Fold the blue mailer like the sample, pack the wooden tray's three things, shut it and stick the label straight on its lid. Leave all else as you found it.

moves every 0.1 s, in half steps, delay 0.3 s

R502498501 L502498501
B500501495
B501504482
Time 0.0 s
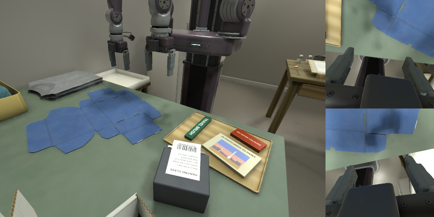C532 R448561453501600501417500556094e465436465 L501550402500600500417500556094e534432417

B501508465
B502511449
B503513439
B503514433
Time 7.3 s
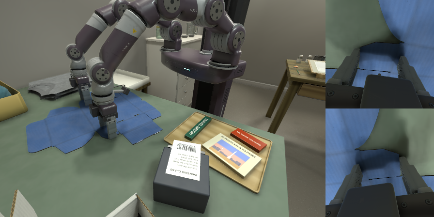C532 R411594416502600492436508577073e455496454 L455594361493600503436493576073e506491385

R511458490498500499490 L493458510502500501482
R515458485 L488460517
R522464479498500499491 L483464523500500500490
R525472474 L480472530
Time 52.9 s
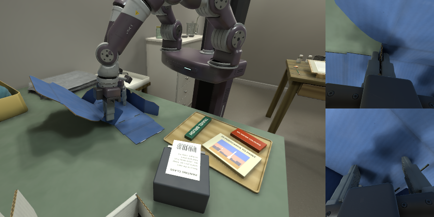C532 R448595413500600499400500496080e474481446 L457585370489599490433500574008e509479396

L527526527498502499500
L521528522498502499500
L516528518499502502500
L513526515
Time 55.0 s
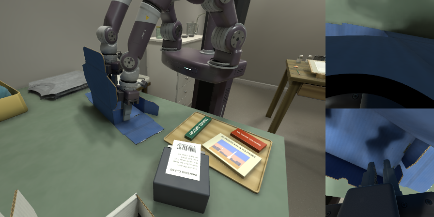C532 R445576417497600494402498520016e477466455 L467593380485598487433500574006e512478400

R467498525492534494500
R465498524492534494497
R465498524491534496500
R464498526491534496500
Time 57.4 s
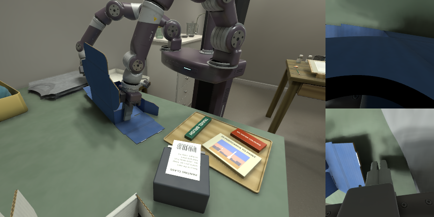C532 R404592453522586453441550564004e441494487 L468592380479598495434490574006e514476397

R513460490 L497502503489502491500
R516446488 L496504505490502493500
R520440480 L501504503496500494500
R524442476500500500518 L503502499503500493500
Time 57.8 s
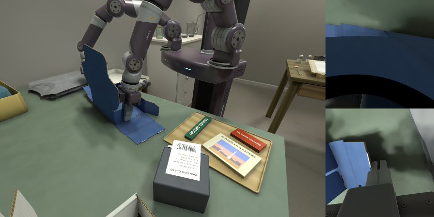C532 R408590448521586454441549564004e443490484 L468593379483598492433495574007e512476398

R526456472497500497500 L503502497506500492500
R528472471494500495527 L503502499506500492500
R533486466493500492500
R536496464493500492520
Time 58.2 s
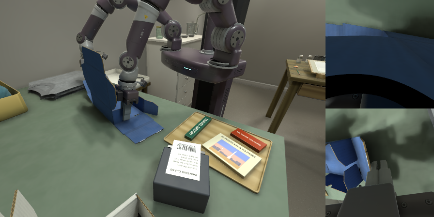C532 R413578443521586453441549564022e449479482 L467592380488599490433500574006e511477399

R533500466494500495500
R529500469495498496505
R529502469 L504510500499502502500
R533508466e507500490 L504514502496502505500e491504500
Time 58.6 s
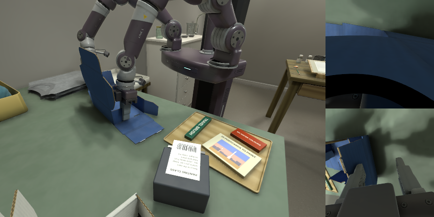C532 R418575437525583450444555562066e451478480 L467592380490599491433500574006e510478399

R532510468e513500480 L505514502
R526506472e510498483 L505512502
R525508474e510500483
R526510472500500500492e508502482
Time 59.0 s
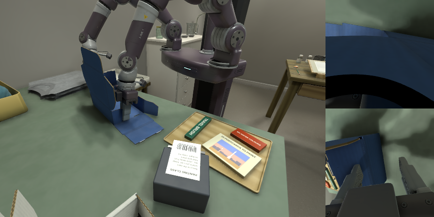C532 R424576431527581448444557560071e453478476 L467593379487599489433500574006e510477399

R526512470e509502480
R526510470501502503492e512500479
R528510471506502507500e517496477
R522512475512500512500e523490473
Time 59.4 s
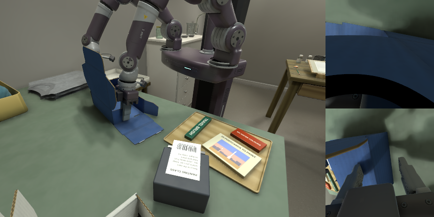C532 R429578425527581448444557560062e455478472 L467593379486598488433500574007e510477399

R514516484520500518500e525484469 Le496508498
R508520493527500523497
R503520497529500528500
R503520499529500528500
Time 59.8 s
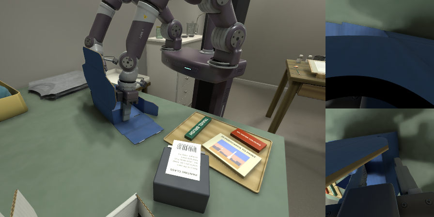C532 R434580420523584452442552563054e458476467 L467593379487598488433500574006e510477399

R502522501529502528500
R499526502531502529495
R496524505531500529500
R492520507528500526496
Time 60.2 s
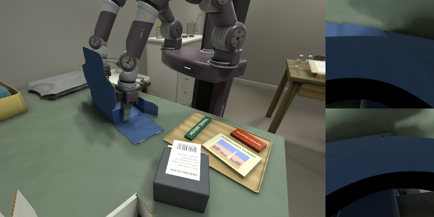C532 R435585419504596472434524571051e465473458 L467593379487598488433500574006e510477399

R489510510523500521500
R489502510517500516490
R488498512508500510460
R488498512505500504490
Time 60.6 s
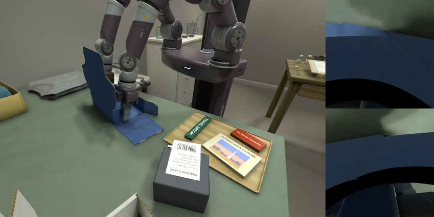C532 R434589420486599493432495573042e469474450 L467593379487598489433500574006e510477399

R489500510503500503490
R494500504503500503490
R497498501501500503479
L503510503
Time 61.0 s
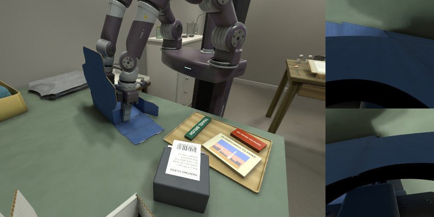C532 R432589422482598497433490573024e469474451 L467593379487599489433500574007e510477399

hold
hold
hold
hold
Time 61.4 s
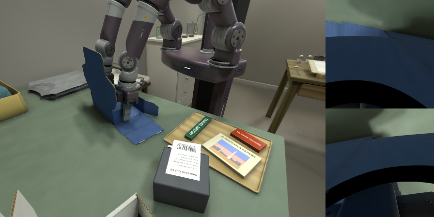C532 R432589423483598496433491574014e469474451 L467593379487599489432500574007e510477399

hold
R502502496490498502508
R502504490476496500500
R496504489471498511500
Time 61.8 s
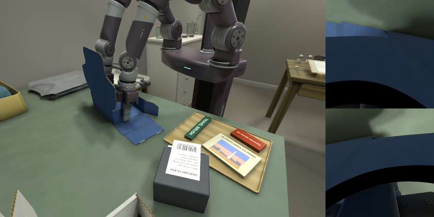C532 R432589423483598496433492574014e469474451 L467593379487599489433500574007e510477399

R491506491474500523508
R491506491474500528500
R493508492474498528500
R493510492482498529500
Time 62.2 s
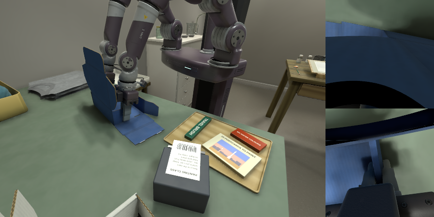C532 R431590421475594477433500574015e468473454 L467593379487599489432500574007e510477399

R493512497493500530500
R496518500505500524500
R498524504512500518508
R500528504514500513508
